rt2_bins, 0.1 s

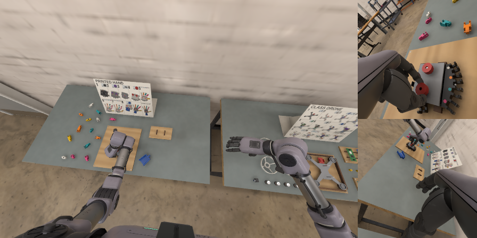R 340 -300 299, 0 0 -100, 18 98 1, 96, tips 15 -12 123, 26 105 124, 5 106 125, -16 106 122, -40 102 103. L 296 476 52, 0 0 -100, 63 -78 0, 9, tips 14 -28 124, 22 -61 126, 5 -43 67, -11 -40 60, -27 -38 54. Base. Camera 218 6 944, 39 4 -92, 11 -99 0

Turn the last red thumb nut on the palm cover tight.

0 128 128 128 128 128 128 0 128 128 128 128 128 128 128 128 128 128 128 128 128 128 128 128 129 128 128 127 86 255 128 128 128 128 128 128 128 128 127 128 128 128 128 128 127 128 128 128
